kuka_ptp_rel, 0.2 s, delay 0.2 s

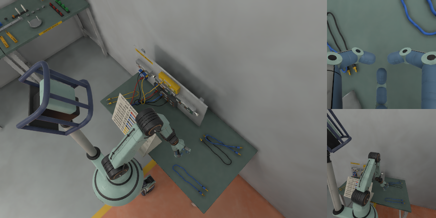R joints 9 32 133 -101 29 -28, 374 -189 882, 16 -52 -84, -40 74 -53, 23, tips 0 -19 133, 17 9 132, -17 10 132. Torso joints 304. Base. Camera 66 -338 2278, 28 32 -90, 72 -69 -2

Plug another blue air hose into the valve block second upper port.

PTP_REL {A1 6.31, A2 2.96, A3 -2.50, A4 -4.75, A5 -0.71, A6 3.31}
